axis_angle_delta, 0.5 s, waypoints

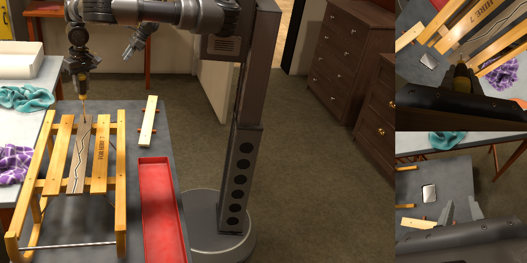R 478 -341 995, 55 17 -82, 30 -95 1, 34. L 556 191 1077, 0 0 -100, 68 73 0, 29. Base. Camera 178 1481 1744, -5 -84 -54, -100 0 8

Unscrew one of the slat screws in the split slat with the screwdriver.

right position: 0.0 0.0 0.0
left position: 0.0 0.0 -0.2; rotation: 0.00 0.00 1.00 31.2; gripper: 0.0
base: 0.0 0.0 0.0
